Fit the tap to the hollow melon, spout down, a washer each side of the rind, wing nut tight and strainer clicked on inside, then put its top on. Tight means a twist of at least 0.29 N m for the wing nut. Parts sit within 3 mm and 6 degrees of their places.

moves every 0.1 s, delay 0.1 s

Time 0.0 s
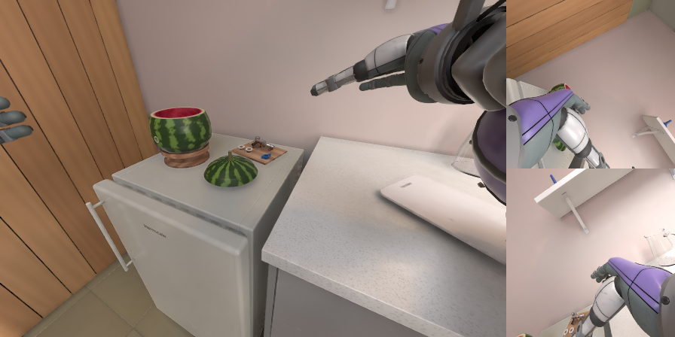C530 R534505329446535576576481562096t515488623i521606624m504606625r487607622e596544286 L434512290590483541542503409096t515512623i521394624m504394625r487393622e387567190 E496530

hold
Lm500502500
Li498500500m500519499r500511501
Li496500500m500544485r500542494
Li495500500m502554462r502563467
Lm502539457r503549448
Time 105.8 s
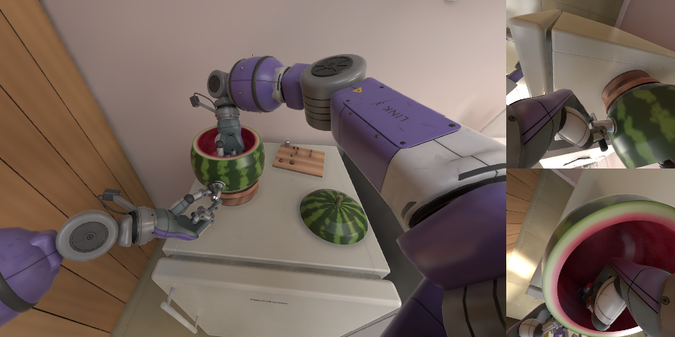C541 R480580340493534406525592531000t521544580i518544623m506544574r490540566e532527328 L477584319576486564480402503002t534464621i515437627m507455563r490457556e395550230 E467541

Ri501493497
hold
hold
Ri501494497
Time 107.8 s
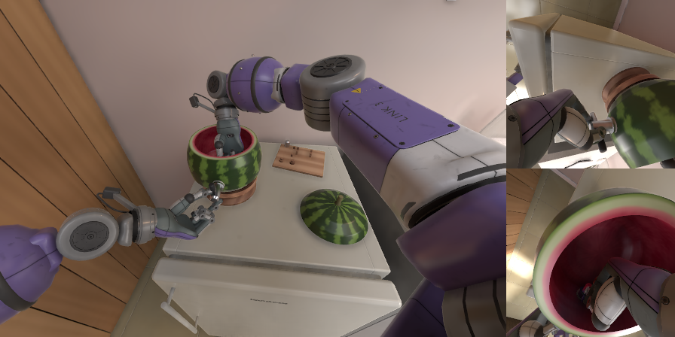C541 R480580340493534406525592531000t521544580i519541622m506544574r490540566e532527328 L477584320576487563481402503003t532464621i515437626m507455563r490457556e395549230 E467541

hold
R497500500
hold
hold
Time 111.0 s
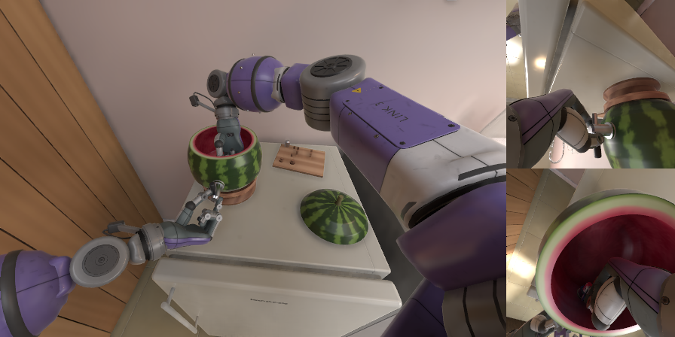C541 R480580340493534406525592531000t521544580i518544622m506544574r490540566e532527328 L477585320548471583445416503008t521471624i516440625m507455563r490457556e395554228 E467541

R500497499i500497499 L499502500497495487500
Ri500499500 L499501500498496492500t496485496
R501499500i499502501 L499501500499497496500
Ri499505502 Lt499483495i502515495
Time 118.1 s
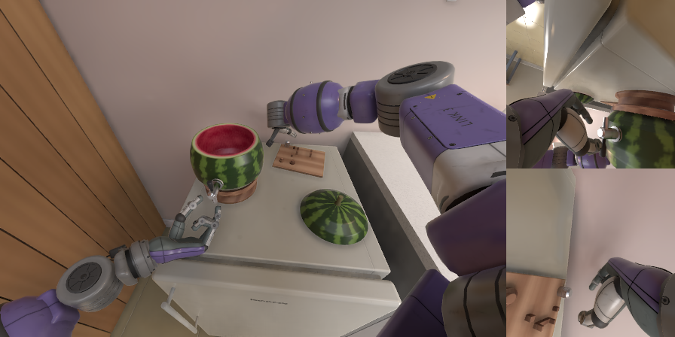C541 R534593413566564539448502585028t515517624i515576625m506543574r490541566e565530326 L474586315540465585423437510019t516477625i515429626m506457574r490460566e401576212 E467541

R499503501
hold
hold
hold
R500506501t500505500i500495500
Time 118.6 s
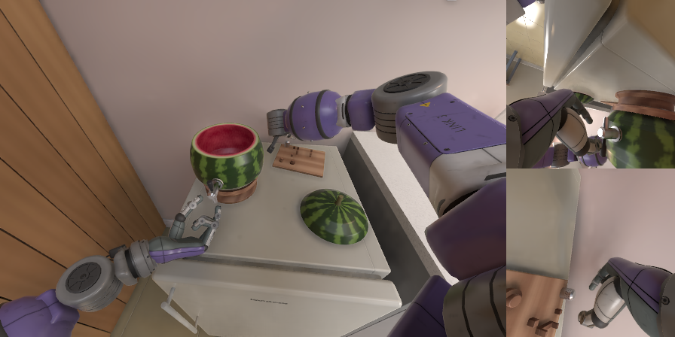C541 R535595413567561542446500584028t515517624i515576625m506543574r490541566e565532326 L474586315540465585423437510019t516477625i515429626m506457574r490460566e401576212 E467541

R499513501
R499519501500499500500t500505500i500495500
R499522501t500504500i500495500
R499521501t500503500i500495500
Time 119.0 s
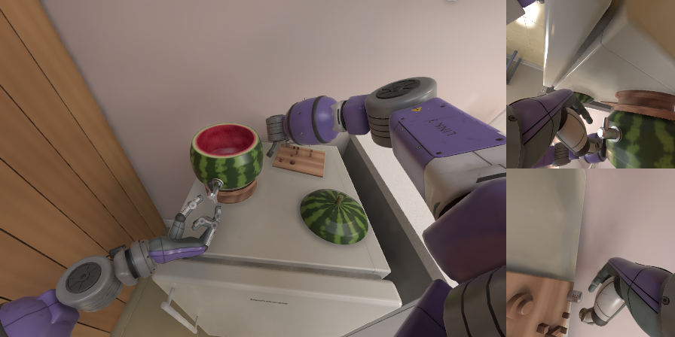C541 R534602414566561543446500584019t515523624i516570626m506543574r490541566e563536327 L474586315540465585423437510019t516477625i515429626m506457574r490460566e401576212 E467541

R498516501t500503500i500495500
R499510500t500503500i500495500
R500506500t500504500i500495500
Ri500494500
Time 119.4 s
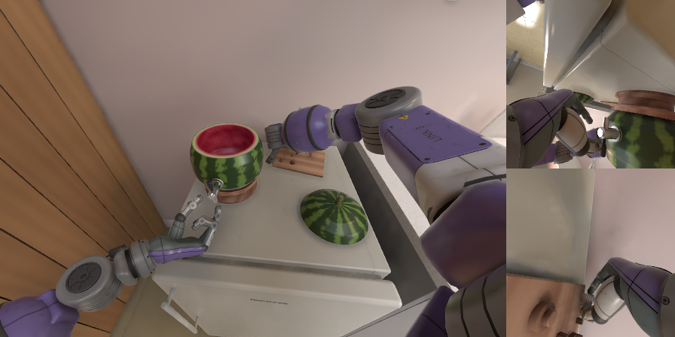C541 R534607414566561543446500584012t515526624i516563626m506543574r490541566e561539327 L474586315540465585423437510019t516477625i515429626m506457574r490460566e401576212 E467541

Rt499504500i500494500
Rt500501500i500497499
Rt500507498i501493497m500500499r500500499
Rt501513496i502488495m500500497r500500497
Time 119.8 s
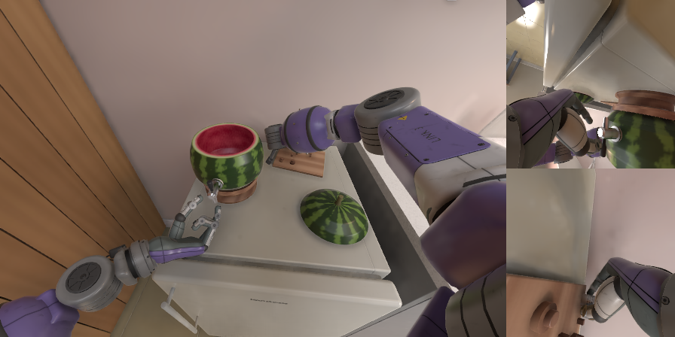C541 R534607414566561543446500584011t515527625i515561626m506543574r490541566e561539327 L474586315540465585423437510019t516477625i515429626m506457574r490460566e401576212 E467541

Rt501515496i502487496
Ri502487496m500500497r500500497
Rm500500497r500500497
Rm500500497
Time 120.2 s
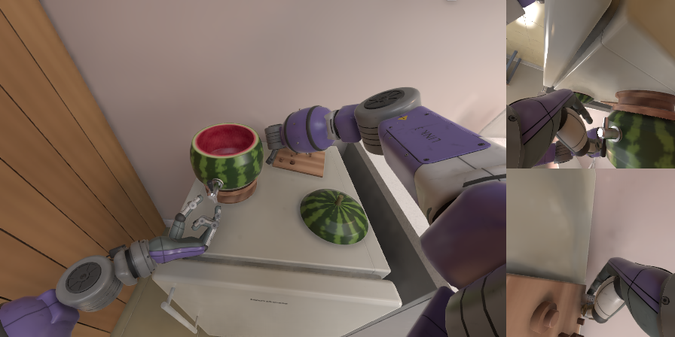C541 R534607414566561543446500584009t515528624i516560625m506544570r490541562e561539327 L474586315540465585423437510019t516477625i515429626m506457574r490460566e401576212 E467541

Rt502514496m500500497r500500497
Lt499497500i500504500
R500498499499500501500m500500497r500501497 Lt499495500i500506500
R499495498498499501500 Lt500495500i500506500
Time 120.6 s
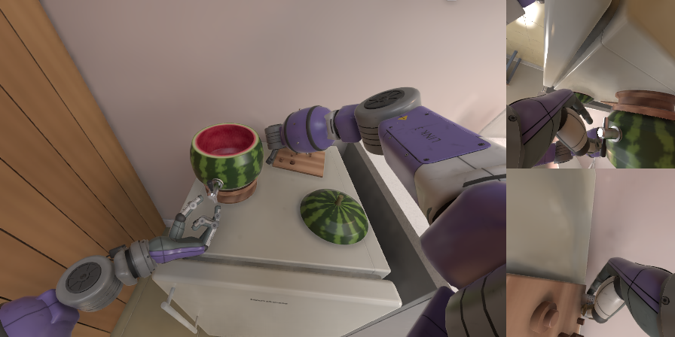C541 R534607414566562543446500584009t515528624i516560625m506544567r490541559e561539327 L474586315540465585423437510017t515476625i515431626m506457574r490460566e401576212 E467541

R497488495496498502500m500500497r500501498 Lt500495500i500507500
R495482491493498504500e511483498 Lt500495500i500506500
R492475485490497506500 Lt500495500i501507500
R489470479487495507500m500501498r500501499 Lt500495500i501507500
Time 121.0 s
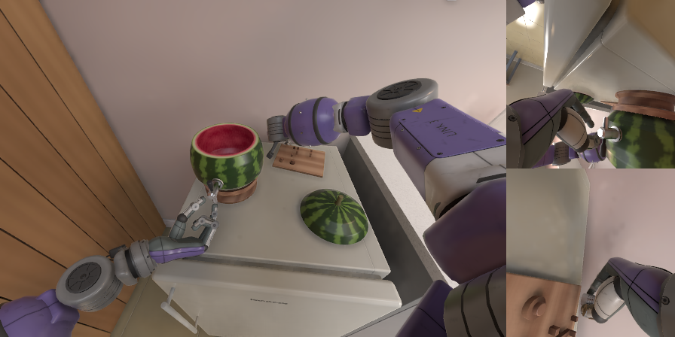C541 R532601410561569539443505582009t515528624i516560625m507544564r490542557e566533326 L474586315540465585423437510005t515469625i515440626m506457575r490460566e401576212 E467541

R486466474485494508500 Lt500495500i501507500
R484466472484494509500 Lt500495500i501507500
R483465470483495509500 Lt500495500
R482466469483495509500 Lt500495500
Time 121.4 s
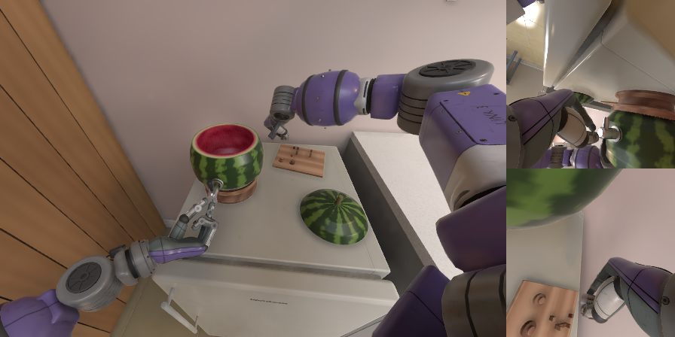C541 R525587398549583527435514575009t515528624i516560625m507545563r490543556e574525323 L474586315540465585423437510000t515463625i517449626m506457575r490460566e401576212 E467541

R482467468483495509500 Lt500495500
R481466467483494509500e504485496 Lt500496499i500503499m500500499
R481465467483494508500 Lt500495498i500504499m500500498r500500498
R480466466482495508500 Lm500500497r500500497
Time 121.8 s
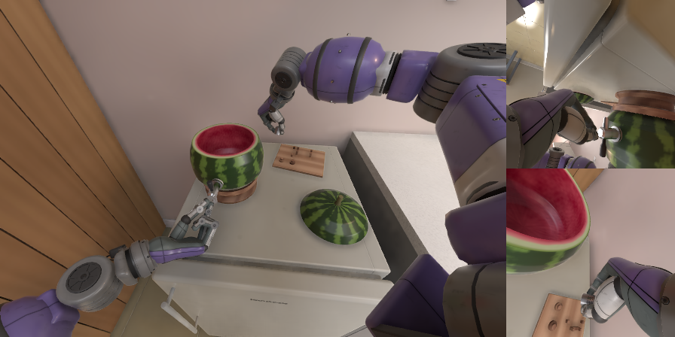C541 R518575386538591513428521566009t515528624i516560625m507545563r490543556e577521321 L474586315540465585423437510000t515461625i517449625m506457574r490460566e401576212 E467541

R478467465482495508500
R477471466482495507500 Lt501495498i501505498m500500497r500499498
R475475467482495507500 Lr500499498
R474482468482495507500e487492504 Lm500499498
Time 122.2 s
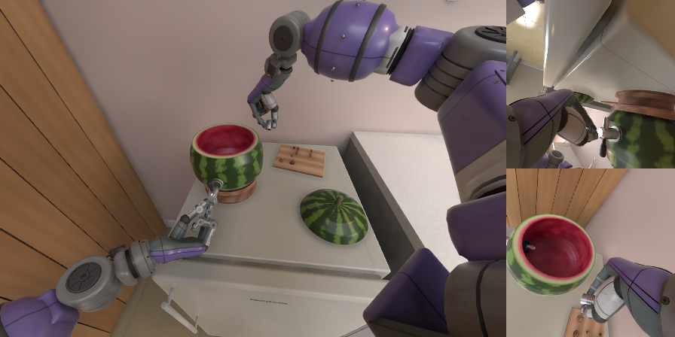C541 R507561369527596489420529552009t515528624i516560625m507545563r490543556e575516321 L474586315540465585423437510000t515460624i517449625m506457570r490459562e401576212 E467541

R472491471482495507500 Lt500495499i501504499r500500498
R471500474482495506500 Lm500500499r500500499
R469513478482495506500 Lt500496499m500500499
R468523483483495507500
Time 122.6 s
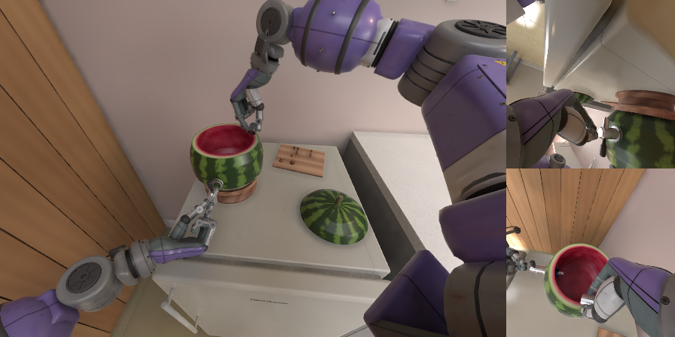C541 R495561357521592467414533538009t515528624i516560625m507545563r490543556e567517324 L474586315540465585423437510000t515460624i517449626m506456569r490459561e401576212 E467541

R468532487483494507500
R470537490484494507500e472522510
R474538494485495507500e472523508
R480535496486496507500e473524507
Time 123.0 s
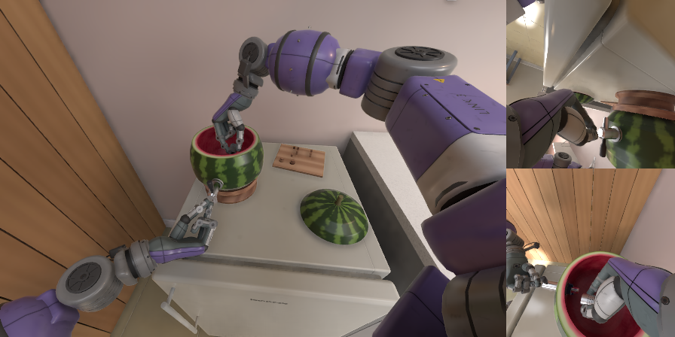C541 R483574352516584448408532523009t515528624i516560625m507545563r490543556e556525328 L474586315540465585423437510000t515461624i517449625m506456568r490459561e401575212 E467541

R486528498488497506500
R491522499491497505500 Li500503499
R495513500494498503500 Lt500496498
R498507500496499502500
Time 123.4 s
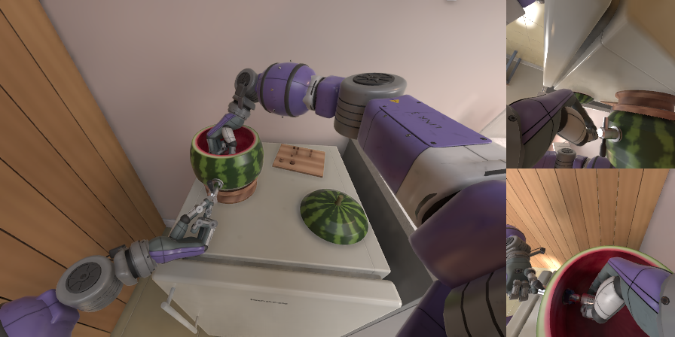C541 R478584351513576437405528514009t515528624i516560625m507545563r490543556e548533329 L474586315540465585423437510000t515461624i517449625m506456568r490459561e401576212 E467541

Li501503499
R500501500
hold
Lt500496498i500501499
R500500500 Lt500496499
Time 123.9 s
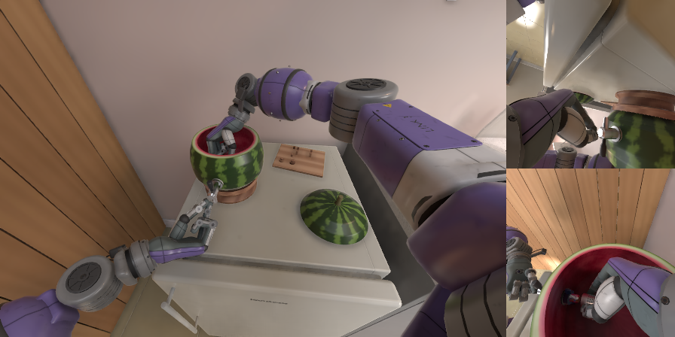C541 R478584351512576436405527514009t515528624i516560625m507545563r490543556e547534329 L474586315540465585423437510000t514463624i518452625m506456568r490459561e401576212 E467541

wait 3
R500500499 Lt500496498i500499500
R500500497 L500500501m500500501
R500499496 L500500502r500500501
R500499496501500499500 L501500503
